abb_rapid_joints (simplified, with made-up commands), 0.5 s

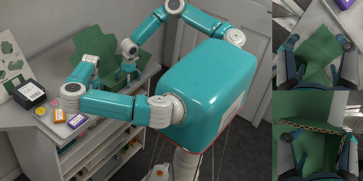R joints 105 22 -115 85 -68 51 118, 456 -46 13, 2 1 -100, -68 73 -1, 97, tips 0 -54 123, 57 0 123, 0 56 123, -55 0 123. L joints 80 49 -82 95 -93 76 150, 488 187 45, 5 -1 -100, 5 100 -1, 118, tips 0 66 123, 66 0 123, 0 -66 123, -66 0 123. Torso joints 474. Base. Camera -356 917 1164, 44 -56 -70, -77 -64 3
T_ROB_R: MoveAbsJ [104.8,22.5,-115.4,85.2,-68.2,51.0,118.2], v10, fine, tool0;
T_ROB_R: g_MoveTo 96.9;
T_ROB_R: Set_thumb [0.0,-54.4,122.9];
T_ROB_R: Set_index [57.1,0.0,123.3];
T_ROB_R: Set_middle [0.0,55.9,123.5];
T_ROB_R: Set_ring [-54.7,0.0,122.6];
T_ROB_L: MoveAbsJ [79.9,48.6,-82.2,94.7,-93.5,75.8,149.8], v10, fine, tool0;
T_ROB_L: g_MoveTo 118.3;
T_ROB_L: Set_thumb [0.0,66.0,123.2];
T_ROB_L: Set_index [66.1,0.0,123.2];
T_ROB_L: Set_middle [0.0,-65.7,123.5];
T_ROB_L: Set_ring [-65.9,0.0,123.4];
Set_torso [474.1];
Set_base [0.0,0.0,0.0];

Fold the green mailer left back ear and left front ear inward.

T_ROB_R: MoveAbsJ [103.1,21.9,-115.2,83.2,-67.1,52.0,116.2], v20, fine, tool0;
T_ROB_R: g_MoveTo 97.3;
T_ROB_R: Set_thumb [0.0,-55.2,123.0];
T_ROB_R: Set_index [56.9,0.0,123.5];
T_ROB_R: Set_middle [0.0,56.2,123.6];
T_ROB_R: Set_ring [-55.4,0.0,123.6];
T_ROB_L: MoveAbsJ [79.1,49.0,-81.6,87.0,-90.7,76.1,114.0], v80, fine, tool0;
T_ROB_L: g_MoveTo 125.9;
T_ROB_L: Set_thumb [0.0,70.7,123.1];
T_ROB_L: Set_index [70.3,0.0,123.1];
T_ROB_L: Set_middle [0.0,-70.5,122.5];
T_ROB_L: Set_ring [-69.1,0.0,123.4];
Set_base [0.1,0.0,0.0];
